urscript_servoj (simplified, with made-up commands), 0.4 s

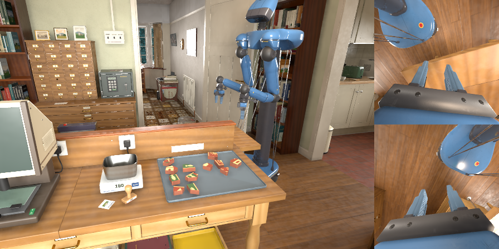R joints 11 -24 137 0 -113 -45, 271 -252 94, 0 0 -100, -57 82 0, 50. L joints 10 -24 137 0 -113 -39, 270 247 95, 0 0 -100, 49 87 0, 42. Torso joints 691. Base. Camera 1127 1802 642, -24 -91 -34, -97 25 0
right: servoj([0.1862, -0.4209, 2.3896, 0.0003, -1.9642, -0.7874])
right: rq_move(119)
left: servoj([0.1695, -0.4224, 2.3904, 0.0018, -1.9674, -0.6761])
left: rq_move(141)
set_torso([0.691])
set_base([0.000, 0.000, 0.0000])

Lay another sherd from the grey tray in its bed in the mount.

right: servoj([0.1827, -0.4203, 2.3895, -0.0005, -1.9652, -0.7843])
left: servoj([0.1724, -0.4216, 2.3892, 0.0024, -1.9675, -0.6788])
set_base([-0.002, 0.020, -0.0062])
